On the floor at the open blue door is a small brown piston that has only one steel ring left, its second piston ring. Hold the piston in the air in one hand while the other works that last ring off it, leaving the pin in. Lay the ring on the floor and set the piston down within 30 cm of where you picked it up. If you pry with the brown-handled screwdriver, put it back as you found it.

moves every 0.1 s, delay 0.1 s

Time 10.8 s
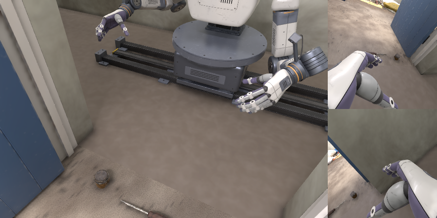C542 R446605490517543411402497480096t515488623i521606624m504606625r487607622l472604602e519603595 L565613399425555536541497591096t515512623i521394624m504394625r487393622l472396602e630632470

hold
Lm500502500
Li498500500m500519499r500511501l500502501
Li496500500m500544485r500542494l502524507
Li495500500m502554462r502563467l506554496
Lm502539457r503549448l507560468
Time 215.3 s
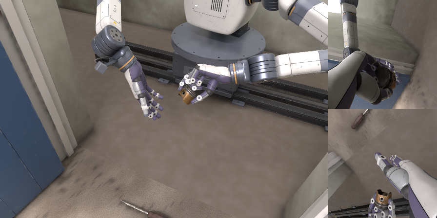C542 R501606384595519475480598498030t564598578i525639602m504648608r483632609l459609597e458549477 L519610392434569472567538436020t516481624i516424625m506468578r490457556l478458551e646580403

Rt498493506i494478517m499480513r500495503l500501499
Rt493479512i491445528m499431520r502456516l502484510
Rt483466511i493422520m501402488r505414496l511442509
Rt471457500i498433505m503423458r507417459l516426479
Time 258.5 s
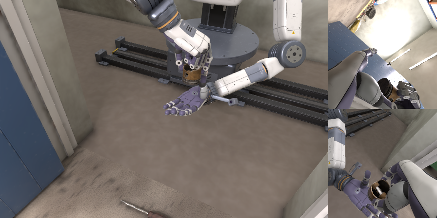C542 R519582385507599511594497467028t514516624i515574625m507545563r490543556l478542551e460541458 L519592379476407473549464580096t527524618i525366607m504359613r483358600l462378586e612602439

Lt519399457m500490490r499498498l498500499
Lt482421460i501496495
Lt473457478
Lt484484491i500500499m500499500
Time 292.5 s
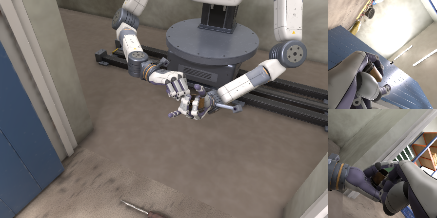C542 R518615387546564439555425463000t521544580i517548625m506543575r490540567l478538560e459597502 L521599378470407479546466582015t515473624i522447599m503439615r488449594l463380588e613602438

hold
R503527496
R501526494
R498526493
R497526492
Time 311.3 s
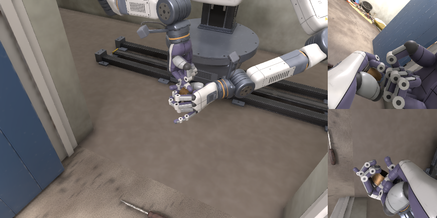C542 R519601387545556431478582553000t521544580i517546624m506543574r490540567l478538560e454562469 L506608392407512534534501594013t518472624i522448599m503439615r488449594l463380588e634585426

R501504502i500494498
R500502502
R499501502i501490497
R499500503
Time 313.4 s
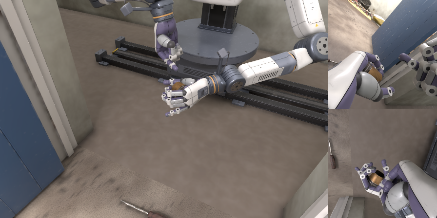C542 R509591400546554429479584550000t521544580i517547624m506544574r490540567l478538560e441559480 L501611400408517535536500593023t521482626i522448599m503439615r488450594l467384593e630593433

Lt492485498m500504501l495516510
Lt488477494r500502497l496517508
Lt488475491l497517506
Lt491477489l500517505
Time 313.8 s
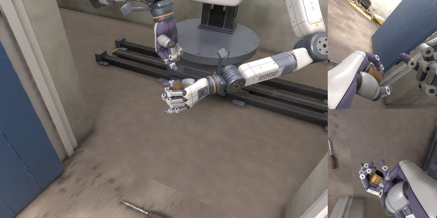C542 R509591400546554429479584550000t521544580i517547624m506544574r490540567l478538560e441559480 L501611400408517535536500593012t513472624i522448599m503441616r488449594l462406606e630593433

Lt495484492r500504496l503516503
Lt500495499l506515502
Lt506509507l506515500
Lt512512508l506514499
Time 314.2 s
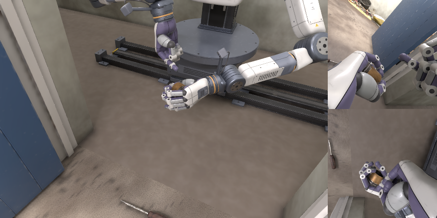C542 R509591400546554429479584550000t521544580i517547624m506544574r490540567l478538560e441559480 L501611400408517535536500593003t511463619i522448599m503441617r488448595l466427611e630593433

hold
B500500503
Lt491495498l506513496 B500500511
Lt485491496l506513495 B500500523
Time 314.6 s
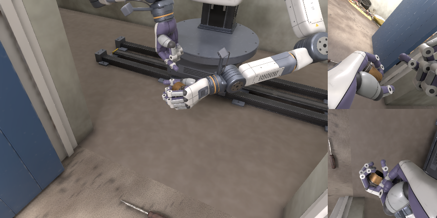C542 R510591400546554430479584550000t521544580i517547624m506544574r490540567l478538560e441559480 L502611400408517535535500594018t521478626i522448599m503442616r488450594l471439609e631593433

Lt482489494l506513495 B500500536
Lt486490495l505512493 B500500548
Lt494493498l504510493 B500500558
Lt506497502l502507494 B500500565
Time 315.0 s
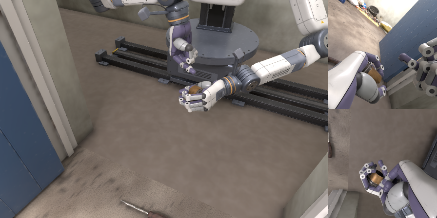C542 R524591395554554435474584548000t521544580i517547624m506544574r490540567l478538560e446559468 L516611394404517524524500597010t504470621i522449599m503442616r488449594l479457601e639593440

B500500573
B500500578
B500500579
B500500578
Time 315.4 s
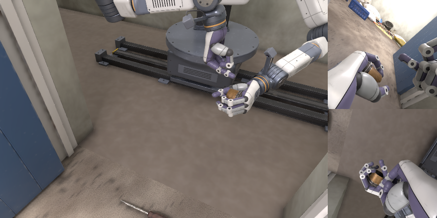C542 R553591390567554449464584541000t521544580i517547624m506544574r490540567l478538560e460559446 L545611387401517503503500600013t511474624i522448599m503442616r488449594l480462597e655593458

B500500578
B500500574
B500500568
B500500559
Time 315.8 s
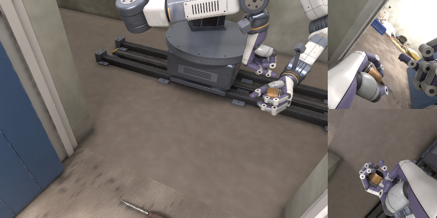C542 R579591391576554463457584533000t521544580i517547624m506544574r490540567l478538560e480559425 L572611387403517483483500599013t511474624i522448599m503442616r488449594l480462597e667593481

B500500550
B500500539
B500500528
B500500515
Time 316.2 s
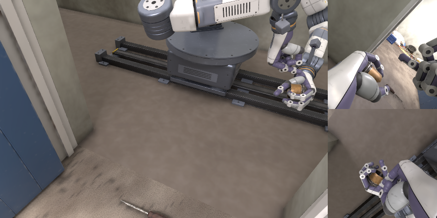C542 R600591396581554475452584525000t521544580i517547624m506544574r490540567l478538560e496559414 L594611391407517468467500595013t511474624i522448599m503442616r488449594l480462597e672593498

hold
hold
hold
hold
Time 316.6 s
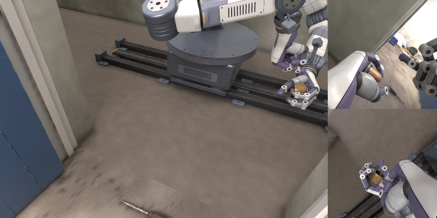C542 R602591396581554477451584525000t521544580i517547624m506544574r490540567l478538560e499559412 L596611391407517466466500594013t511474624i522448599m503442616r488449594l480462597e673593501

hold
R500504500e500504500 L500504500e500504500
R500512500e500512500 L500512500e500512500
R500520500e500520500 L500520500e500519500
R500526500e500523501 L500525500e500521499
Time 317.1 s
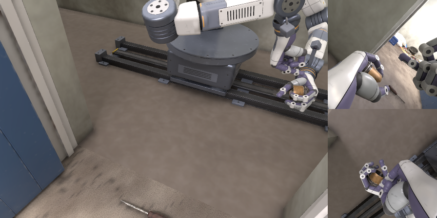C542 R602594396581554477451584525000t521544580i517547624m506544574r490540567l478538560e499561412 L596614391407517466466500594013t511474624i522448599m503442616r488449594l480462597e673595501

R500527500e500524501 L500526500e500520498
R500524500e500522501 L500524500e500520499
R500520500e500520500 L500520500e500521500
R500518500e500519499 L500519500e500521501
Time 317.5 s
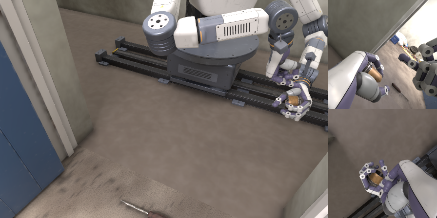C542 R602605396581554477451584525000t521544580i517547624m506544574r490540567l478538560e499571412 L596625391407517466466500594013t511474624i522448599m503442616r488449594l480462597e673604500

R500519500e500520500 L500519500e500521500
R500520500e500521500 L500520500e500521500
R500520500e500520500 L500519500e500521500
R500516500e501518499 L500515500e500522502
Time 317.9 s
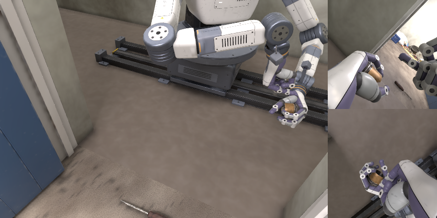C542 R602613396581554477452584525000t521544580i517547624m506544574r490540567l478538560e498579412 L596633391407517466466500594013t511474624i522448599m503442616r488449594l480462597e673612500

R500508500e501511499 L500508500e500516502
hold
hold
L500500500
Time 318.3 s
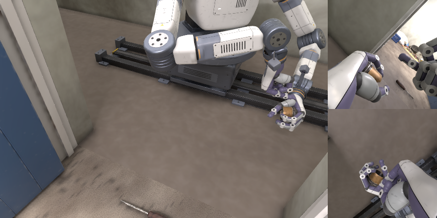C542 R602616396581554477452584525000t521544580i517547624m506544574r490540567l478538560e499584412 L596636391407516466466500594013t511474624i522448599m503442616r488449594l480462597e673619501

hold
R500500500
R496499499500499501500
R487495497499497502500
R477491494498495504500
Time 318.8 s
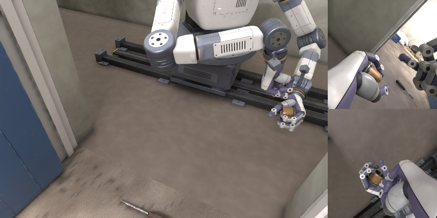C542 R602616396581554477451584524000t521544580i517547624m506544574r490540567l478538560e498584412 L596636391407517466466500594013t511474624i522448599m503442616r488449594l480462597e673618501

R466487491497493506500
R459485489497492507500
R454485488496491508500
R454488486496489509500
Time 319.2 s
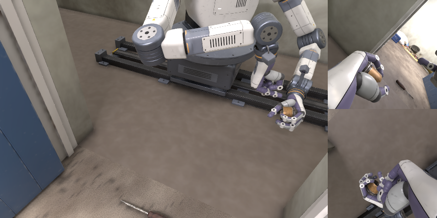C542 R589611393579559482443581516000t521544580i517547624m506544574r490540567l478538560e489578412 L596636391407517466466500594013t511474624i522448599m503442616r488449594l480462597e673618501

R456496482495488510500
R460506478495487511500
R464515476495486511500
R468518475495486511500
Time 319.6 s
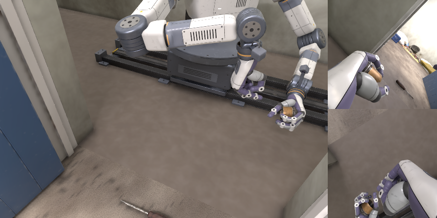C542 R571609386572569491431573500000t521544580i517547624m506544574r490540567l478538560e478573415 L596636391407517466466500594013t511474624i522448599m503442616r488449594l480462597e673618501

R470520476494487512500
R470521475494487512500
R470522475494487511500
R470521475495487511500
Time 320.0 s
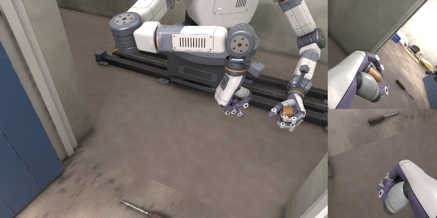C542 R557618376561579498422560481000t521544580i517547624m506544574r490540567l478538560e474572417 L596636391407517466466500594013t511474624i522448599m503442616r488449594l480462597e673618501

R470521475494486512500
R470521475494486512500
R471522476494487511500
R471521476495487511500
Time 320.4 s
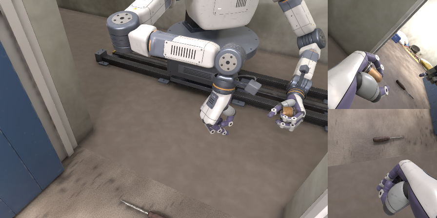C542 R544627365548588503420545460000t521544580i517547624m506544574r490540567l478538560e471572418 L596636391407517466466500594013t511474624i522448599m503442616r488449594l480462597e673618501

R470522475494486511500
R470521476494487511500
R470521476494487511500
R471521476494487511500
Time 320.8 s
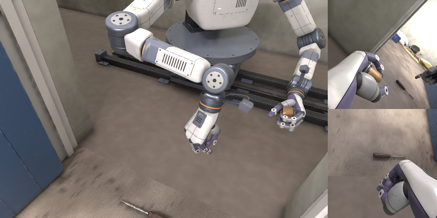C542 R531636355533594503423529442000t521544580i517547624m506544574r490540567l478538560e470573419 L596636391407517466466500594013t511474624i522448599m503442616r488449594l480462597e673618501

R470522476494486511500
R470522476494486511500
R470522476494487512500
R472521477494487511500
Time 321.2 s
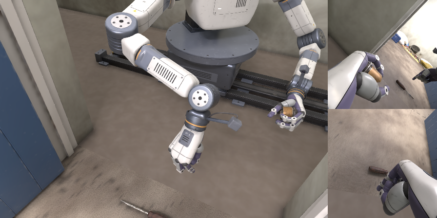C542 R519645345517598501434512426000t521544580i517547624m506544574r490540567l478538560e469574420 L596636391407517466466500594013t511474624i522448599m503442616r488449594l480462597e673618501

R473521478494487511500
R475519480495488510500
R479517483496490508500
R482513486496492506500
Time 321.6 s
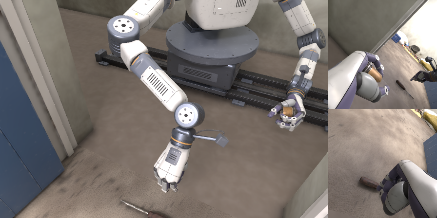C542 R507654336502600495447497415000t521544580i517547624m506544574r490540567l478538560e470577420 L596636391407517466466500594013t511474624i522448599m503442616r488449594l480462597e673618501

R487509489497495505500
R491506493498497503500
R496503497499498501500
hold
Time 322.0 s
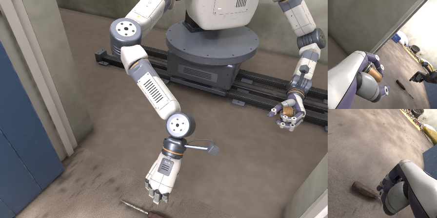C542 R501658330496600491456490411000t521544580i517547624m506544574r490540567l478538560e471579420 L596636391407517466466500594013t511474624i522448599m503442616r488449594l480462597e673618501

hold
Ri500501500
Rt500500505i499507502m500500502
Rt499495525i499524505m499501517r500499509l500499503
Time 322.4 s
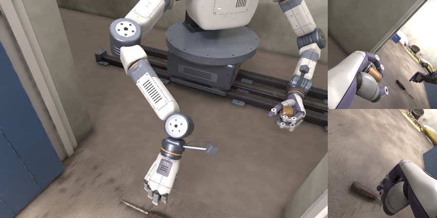C542 R500658330496599491456490411000t521544581i517548624m506544574r490540567l478538560e470579420 L596636391407517466466500594013t511474624i522448599m503442616r488449594l480462597e673618501

Rt496473541i500541503m498521540r499507535l501497520
Rt495449535i504547498m498545546r498533552l498519543
Rt496453517i505532496m499554531r498560542l492553542
Rt498470502i504519496m500541510r499553518l494565519
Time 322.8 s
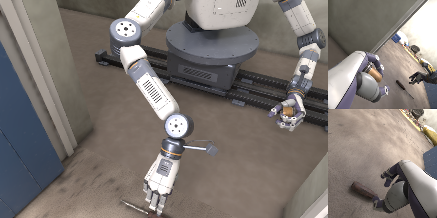C542 R500658330496599491456490411041t517519622i517586629m504563616r489547604l478537585e470579420 L596636391407517466466500594013t511474624i522448599m503442616r488449594l480462597e673618501

Rt499488498m500522500l498542499
Rt500495499r500514498l500518493
Rt500505501i500497501m500498499r500500499l500497501
R500504498t500511501i500488501m500489500r500490499l500496502
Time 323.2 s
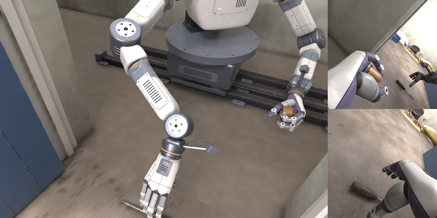C542 R500658330496599491456490411096t515488623i521605624m504606626r488603622l472601604e470579420 L596636391407517466466500594013t511474624i522448599m503442616r488449594l480462597e673618501

R500509496t500514501i500488501m500489500l500491504
R500515495i500490499m500488500r500488500l501487503
R499518493i500491499m500489499r500489500
R499521492i500490500m500488500r500495500l500494501
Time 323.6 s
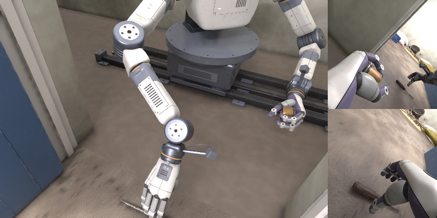C542 R500662329496599491456490411072t515504627i521590625m504591625r488588621l473587609e473580420 L596636391407517466466500594013t511474624i522448599m503442616r488449594l480462597e673618501

R499522492501499500500t500502498i500494500m500495500r500496500
R499521494t500508499i500496500m500496500
R499521496500500500500t500504500i500497500
R500520498t500502500i500499500
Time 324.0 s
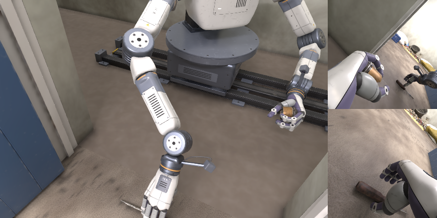C542 R500671326496600492457491410058t515509624i521582625m504582625r488583622l472584609e479585418 L596636391407517466466500594013t511474624i522448599m503442616r488449594l480462597e673618501

R500516499t500505500i500497500m500499500
R500512500t501514499i500494500m500497500
R500509500t500502500i500499500m500499500
R500505500i500503500m500501500
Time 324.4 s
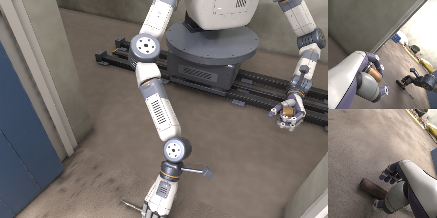C542 R500678326496600492457491410046t516517624i521577625m504580625r488582622l472584609e484590418 L596636391407517466466500594013t511474624i522448599m503442616r488449594l480462597e673618501

hold
hold
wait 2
R500501500
R500503499
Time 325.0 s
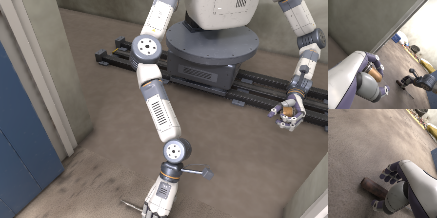C542 R500679325496600492457491410054t515512624i521581625m504581625r488582622l472584609e485590418 L596636391407517466466500594013t511474624i522448599m503442616r488449594l480462597e673618501

R500504500
R500504500
R499503500
R500503500
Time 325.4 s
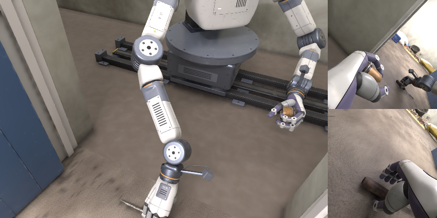C542 R500680325496600492457491410054t515512624i521581625m504581625r488582622l472584609e486591418 L596636391407517466466500594013t511474624i522448599m503442616r488449594l480462597e673618501

R500503500
R501504500
R500504500
R500503500
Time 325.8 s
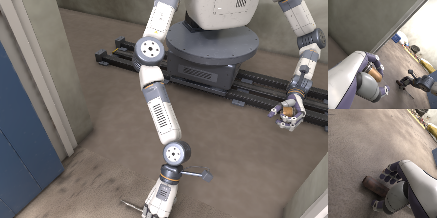C542 R500681325496600492457491410054t515512624i521581625m504581625r488582622l472584609e487592418 L596636391407517466466500594013t511474624i522448599m503442616r488449594l480462597e673618501

R500500500
hold
hold
hold
hold
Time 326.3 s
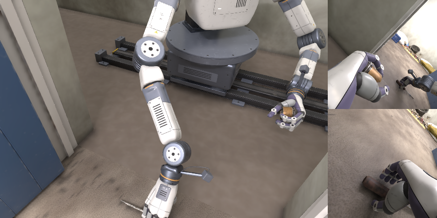C542 R500681325496600492457491410054t515512624i521581625m504581625r488582622l472584609e488592418 L596636391407517466466500594013t511474624i522448599m503442616r488449594l480462597e673618501

hold
Rt500505500i500495500m500495500r500495500l500495500
hold
Rt500505500i500495500m500495500r500495500l500495500
Rt500504500i500495500m500495500r500495500l500495500
Rt500504500i500495500m500495500r500495500l500495500
